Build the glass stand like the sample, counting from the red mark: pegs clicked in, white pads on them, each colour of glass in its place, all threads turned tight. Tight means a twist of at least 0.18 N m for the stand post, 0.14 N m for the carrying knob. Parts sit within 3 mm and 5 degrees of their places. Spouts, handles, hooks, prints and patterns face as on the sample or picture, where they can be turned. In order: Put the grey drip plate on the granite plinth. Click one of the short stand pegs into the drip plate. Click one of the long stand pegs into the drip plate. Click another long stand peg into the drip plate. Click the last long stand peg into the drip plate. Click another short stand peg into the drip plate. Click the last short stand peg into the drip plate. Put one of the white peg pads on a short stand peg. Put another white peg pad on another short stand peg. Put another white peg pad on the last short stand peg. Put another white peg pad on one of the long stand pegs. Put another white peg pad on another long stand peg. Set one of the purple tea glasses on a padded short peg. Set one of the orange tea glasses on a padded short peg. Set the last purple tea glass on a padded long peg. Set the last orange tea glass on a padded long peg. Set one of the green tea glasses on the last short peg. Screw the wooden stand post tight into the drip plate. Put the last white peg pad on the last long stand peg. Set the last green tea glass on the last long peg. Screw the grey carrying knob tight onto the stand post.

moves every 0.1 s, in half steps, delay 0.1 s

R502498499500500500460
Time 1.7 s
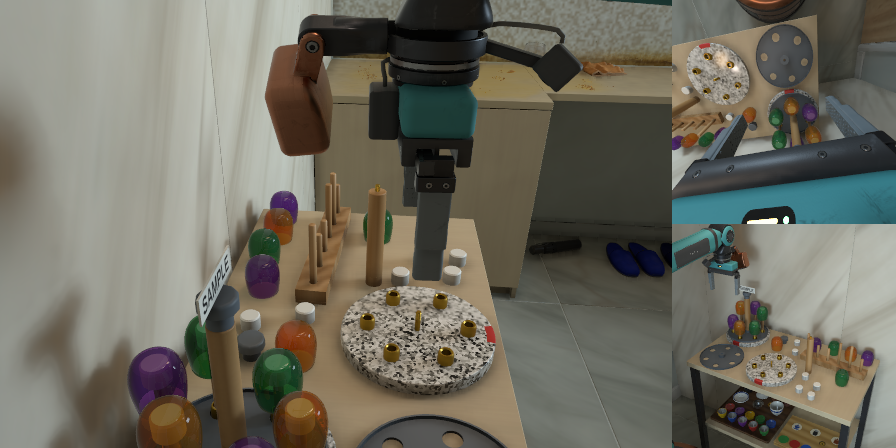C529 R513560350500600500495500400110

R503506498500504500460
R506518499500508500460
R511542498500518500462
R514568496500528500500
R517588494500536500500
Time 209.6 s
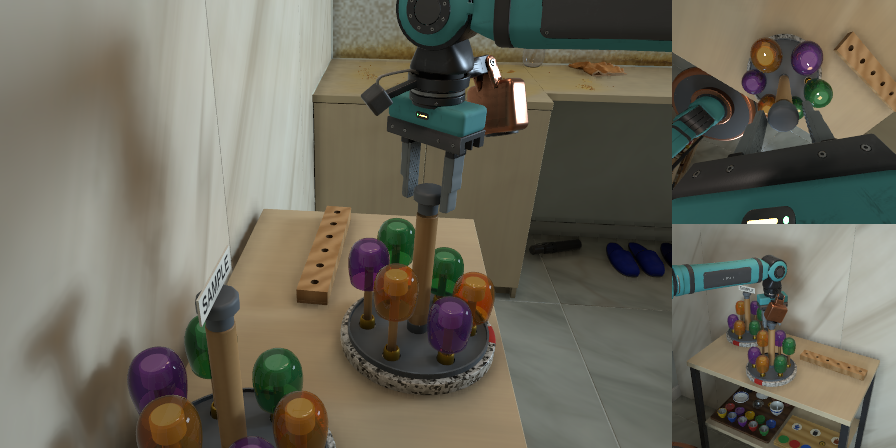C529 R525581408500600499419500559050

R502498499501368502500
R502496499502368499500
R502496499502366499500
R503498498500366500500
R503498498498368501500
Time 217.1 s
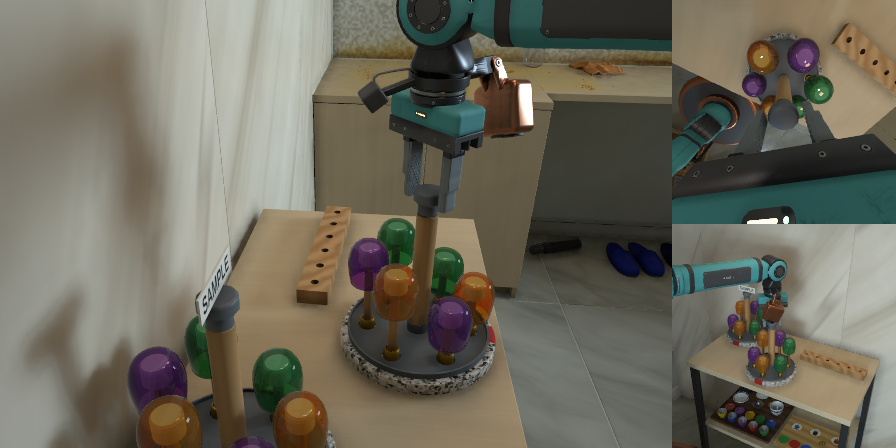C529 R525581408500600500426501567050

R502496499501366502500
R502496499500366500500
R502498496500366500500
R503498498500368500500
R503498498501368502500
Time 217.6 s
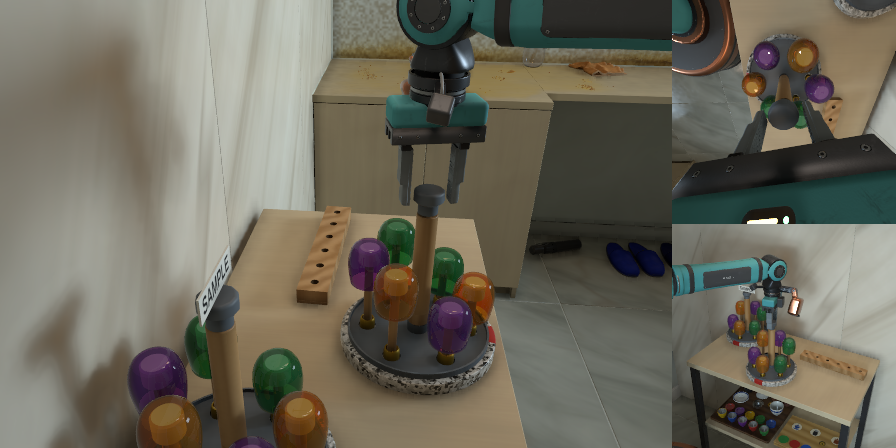C529 R525581408500600500405500470050

R502498499501368502500
R502498499501366502500
R502498499500366500500
R502496499500368500500
R502496499500368500500
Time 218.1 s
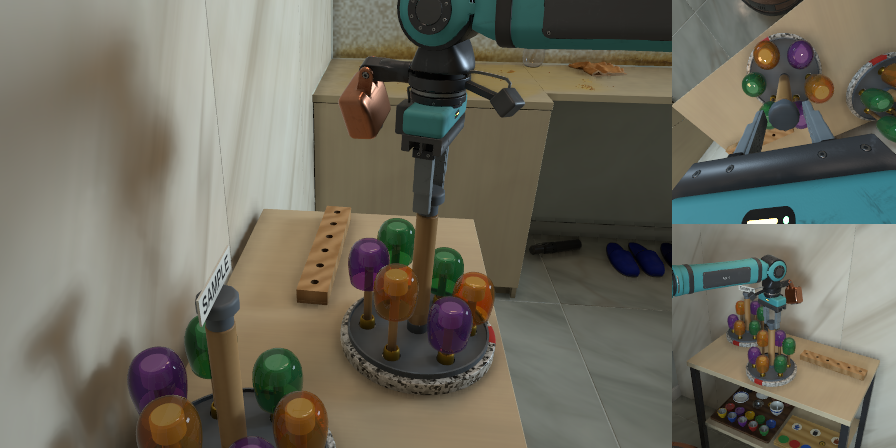C529 R525581408500600500488500401050

R502496499500368500500
R503498498500366500500
R502498496500368500500
R501498497500368500500
R502498499500368500500
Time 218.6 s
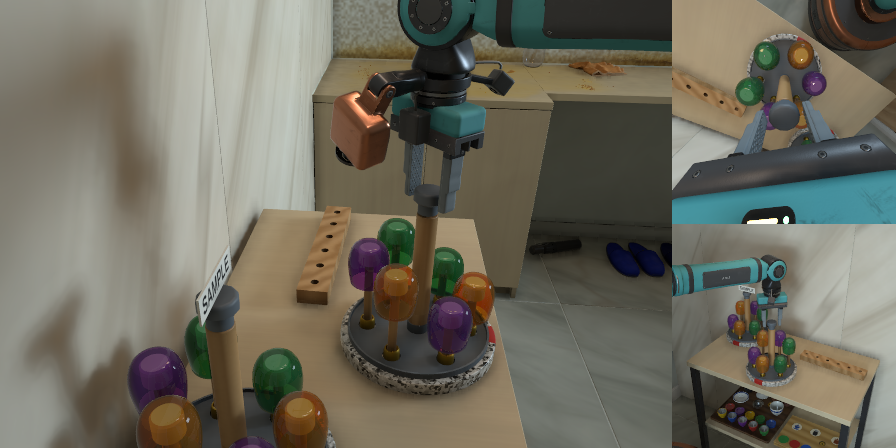C529 R525581408500600501573500431050

R502498499499366498500
R502498499499366498500
R502496499500366500500
R502498499500372500500
R503498498500392500500
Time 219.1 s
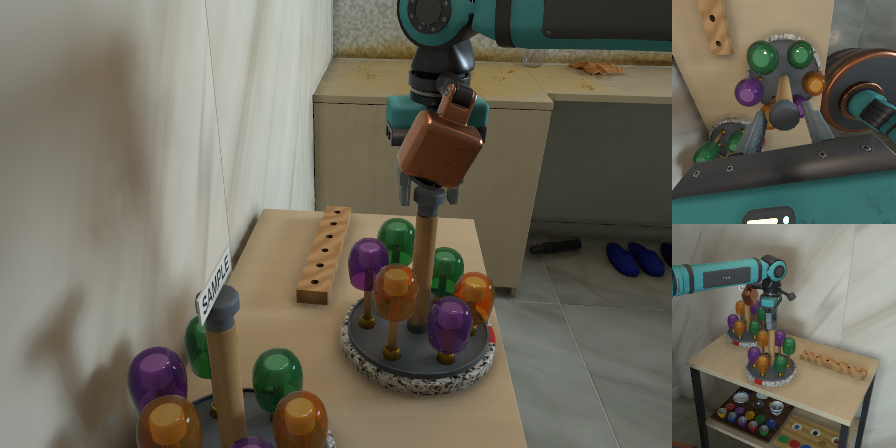C529 R525581408500600500593500538050

R502498499500416500500
R502498499500450500500
R502496499500478500485
hold
R501498497500504500500
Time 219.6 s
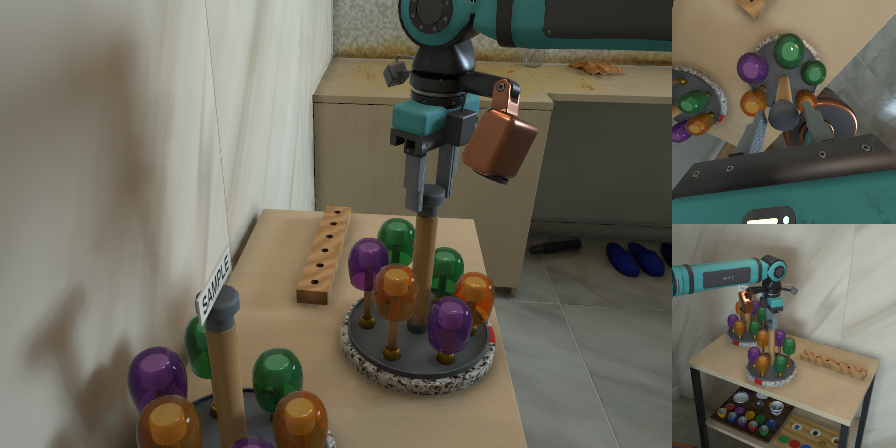C529 R525581408500600500571500570041

R502498499500524500500
R502498499500550500500
R502498499500584500496
R502498499500610500500
R502498499500626500500
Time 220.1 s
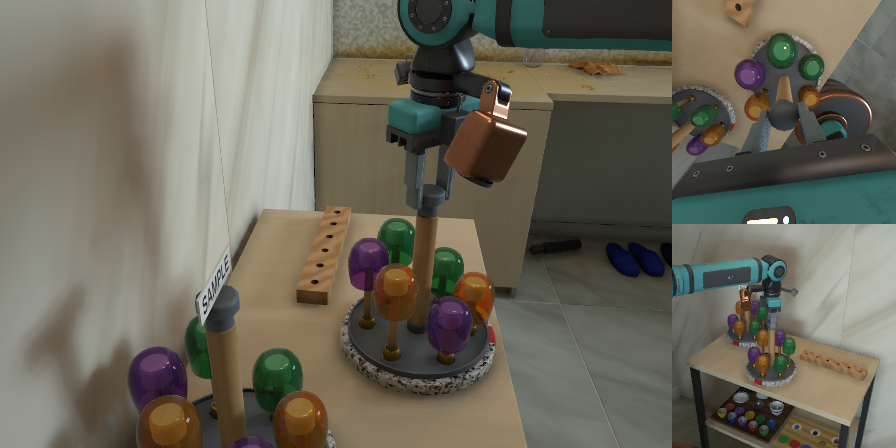C529 R525581408500600500591500541039

R501498497500632500500
R501498497500634500500
R501498497500634500500
R501498497500632500500
R501498497500632500500
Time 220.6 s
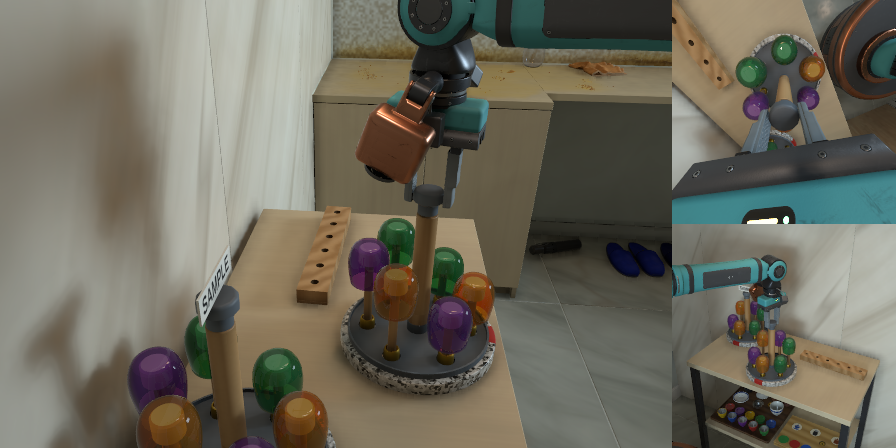C529 R525581408500600500582500442039

R501498497500632500500
R501498497500634500500
R501496497500634500500
R502496499500634500500
R500496500501632502500
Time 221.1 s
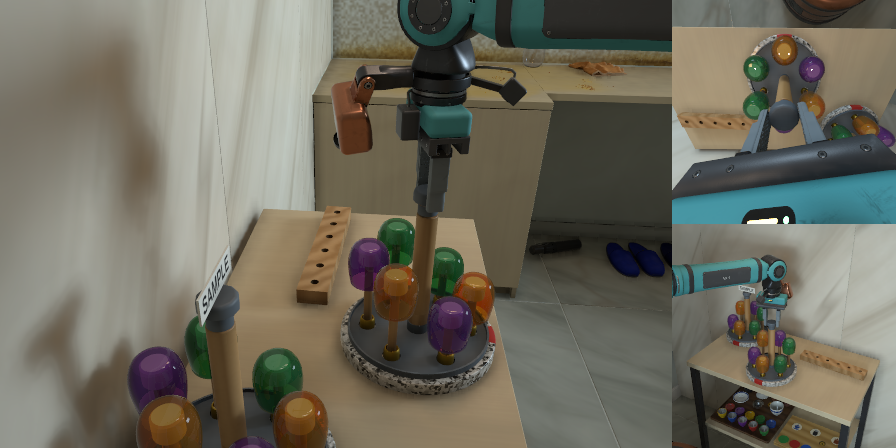C529 R525581408500600500481500402039

R500496500501632502500
R500496500501632502500
R500496500501634502500
R500496500501634502500
R500496500500634500500
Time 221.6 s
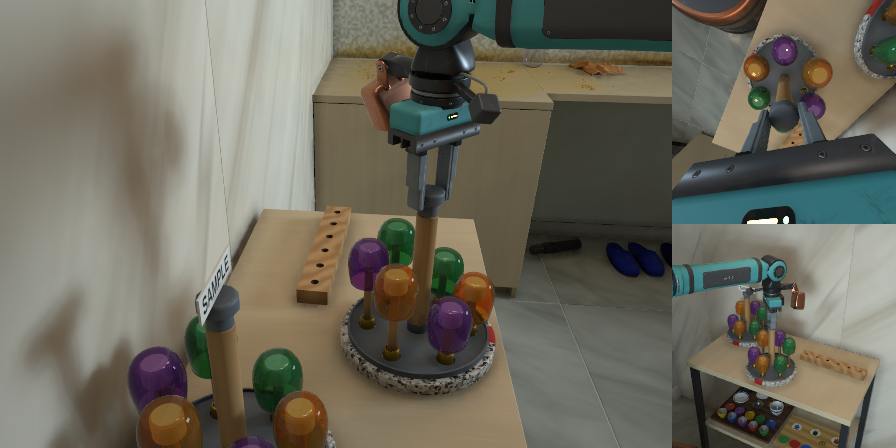C529 R525581408500600500410500457039

R500496500500632500500
R502496499500632500500
R502496499502632499500
R502496499502634499500
R502496499500634500500
